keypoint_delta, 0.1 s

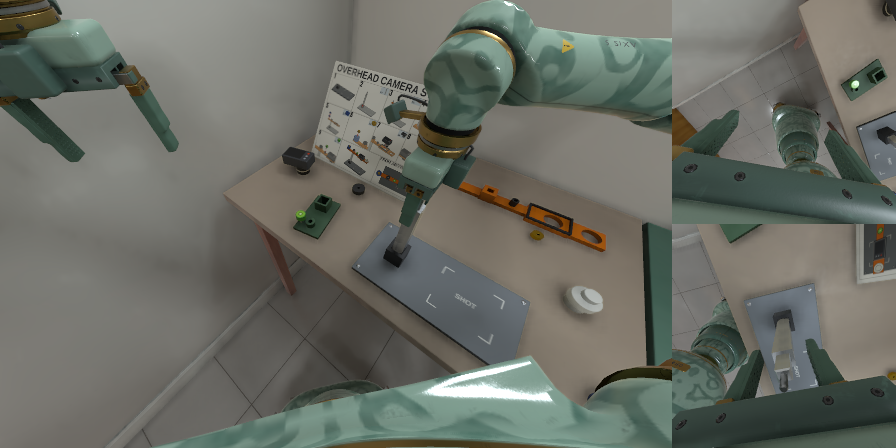R 137 289 259, 0 100 -1, 63 1 78, 55. L -286 172 264, 0 100 0, 98 0 19, 110. Base. Camera 472, 0 79 61, 100 0 0

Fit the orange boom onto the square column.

R500466501500501499500501499 L500500500
